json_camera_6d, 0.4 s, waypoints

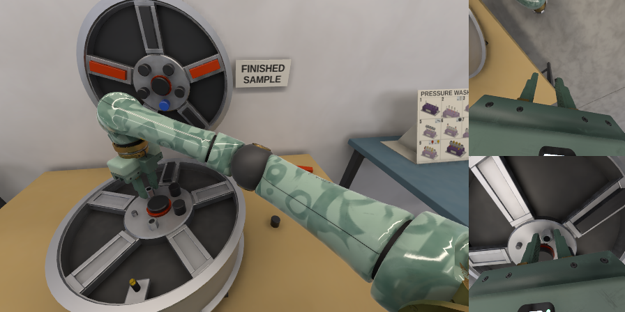R -231 89 481, 0 83 56, 39 -52 76, 28. L -504 258 80, 0 83 56, -67 41 -61, 35. Base. Head -32 34. Camera 528, 0 -83 -56
{"right": {"position": [-0.231, 0.089, 0.481], "rotation": [-0.921, -0.216, 0.324, 0.390, -0.517, 0.762], "gripper": 0.028}, "left": {"position": [-0.504, 0.258, 0.080], "rotation": [0.739, 0.372, -0.562, -0.674, 0.412, -0.614], "gripper": 0.035}, "base": [0.000, 0.000, 0.000], "head": [-0.553, 0.593]}

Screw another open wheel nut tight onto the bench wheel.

{"right": {"position": [-0.230, 0.090, 0.480], "rotation": [-0.920, -0.216, 0.326, 0.391, -0.515, 0.763], "gripper": 0.000}, "left": {"position": [-0.503, 0.258, 0.081], "rotation": [0.739, 0.372, -0.561, -0.674, 0.412, -0.614], "gripper": 0.035}, "base": [0.000, 0.000, 0.000], "head": [-0.552, 0.594]}
